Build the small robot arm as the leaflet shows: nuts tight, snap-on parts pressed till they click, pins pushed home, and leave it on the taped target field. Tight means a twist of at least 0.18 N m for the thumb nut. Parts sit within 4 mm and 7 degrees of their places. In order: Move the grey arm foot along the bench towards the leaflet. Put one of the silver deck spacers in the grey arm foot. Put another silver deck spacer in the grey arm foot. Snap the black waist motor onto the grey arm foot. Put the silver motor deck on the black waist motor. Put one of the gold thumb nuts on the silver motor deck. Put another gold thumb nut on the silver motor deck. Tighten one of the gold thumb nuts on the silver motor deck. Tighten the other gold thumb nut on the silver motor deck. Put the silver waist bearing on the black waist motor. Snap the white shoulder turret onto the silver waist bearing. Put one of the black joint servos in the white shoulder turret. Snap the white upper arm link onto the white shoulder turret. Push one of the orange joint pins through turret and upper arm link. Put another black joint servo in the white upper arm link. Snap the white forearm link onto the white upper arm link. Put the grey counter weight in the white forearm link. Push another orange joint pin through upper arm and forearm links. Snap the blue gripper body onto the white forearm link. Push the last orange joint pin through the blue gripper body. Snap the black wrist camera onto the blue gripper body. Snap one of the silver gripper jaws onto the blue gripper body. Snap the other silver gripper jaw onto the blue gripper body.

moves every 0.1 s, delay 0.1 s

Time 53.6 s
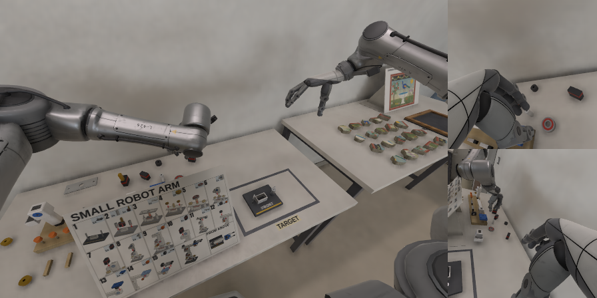C541 R575571390477596485406483531104t509490633i525612635m506613635r489613631e630537308 L458608368497600503585504447027t515471634i525428635m507428635r489457571e403539315

L489502500500497500500
L477506503500494500500
L465511505500491500500
L458512506500488500500
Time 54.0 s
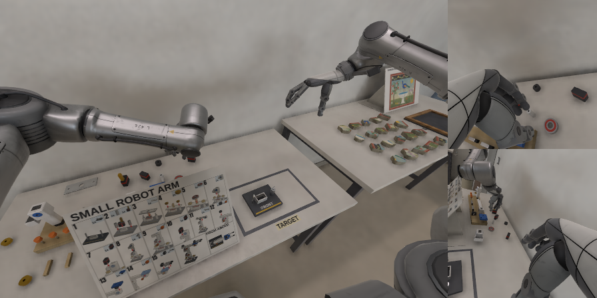C541 R575571390477596486406482531104t509490633i525612635m506613635r489613631e630537308 L454609369497600503587504450027t515471634i525428635m507428635r489457571e400539314

L453514507500485500500e483508492
L451516508500484500500
L457522507500484500500
L465529505500485500500
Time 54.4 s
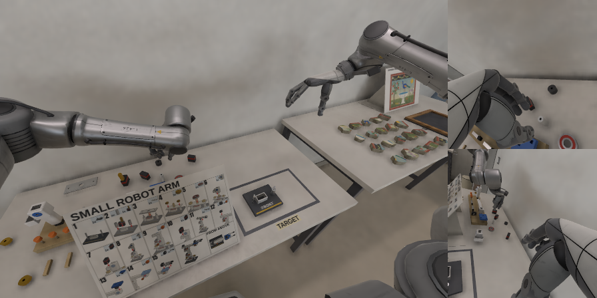C541 R575570390477596486406483531104t509490633i525612635m506613635r489613631e630537308 L436615372497600501595504468027t515471634i525428635m507428635r489457571e393542311

L479533502500489501500
L490533500500492501500
L498527499e508518504
R499499498 L499520499e506513503
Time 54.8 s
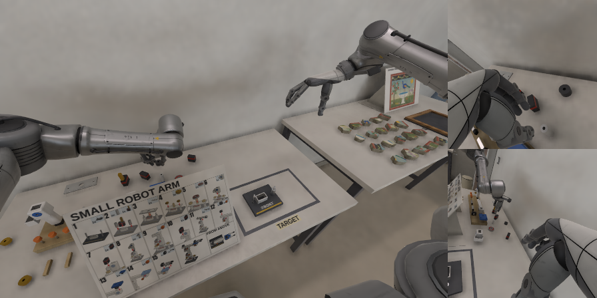C541 R575570390477596486406483531104t509490633i525612635m506613635r489613631e630537308 L426628374496600500599504485027t515471634i525428635m507428635r489457571e392551310

L500510499501500500500e504507502
Le504503502
L499499499
hold
